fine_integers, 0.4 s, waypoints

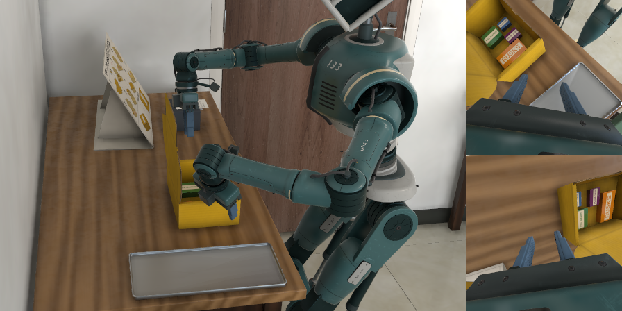R 465 -206 121, -3 29 -96, -7 95 29, 40. L 423 235 126, -22 -48 -85, -63 73 -25, 65. Base. Camera 639 1604 976, -15 -88 -46, -99 15 4
46482,-20638,12139,1151,-30844,-4630,4013,42301,23486,12642,8563,-25652,5613,6520,0,0,0

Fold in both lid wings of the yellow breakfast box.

46157,-14330,12173,1015,-31200,-1617,4013,46890,25671,13113,12712,-19825,8535,6519,-17,-13,-1
